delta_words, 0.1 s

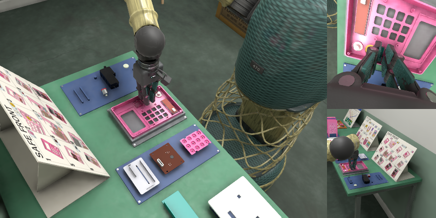R 6 756 659, 0 100 -1, -81 0 -59, 12. Camera 799, 7 78 62, 100 -8 0

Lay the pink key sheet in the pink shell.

R right 3 up 19 near 4 cw 2
